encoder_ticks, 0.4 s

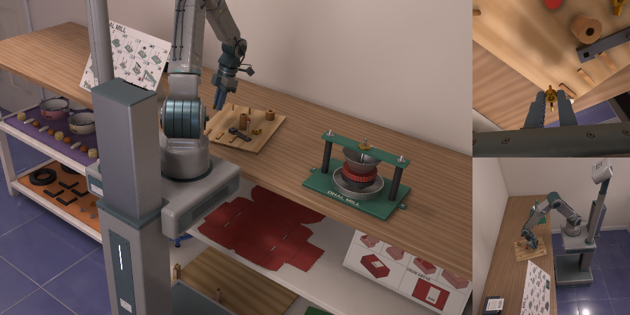R joints -37 31 -22 114 28 51 24, 440 177 97, -23 12 -97, -47 -88 0, 17. Torso joints 592. Base. Camera -876 -844 929, 69 49 -53, 60 -80 4
1624,2405,1795,3350,2371,2628,2319,17,592,0,0,2048

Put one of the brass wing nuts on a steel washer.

1686,2312,1746,3367,2291,2708,2265,0,592,0,0,2048
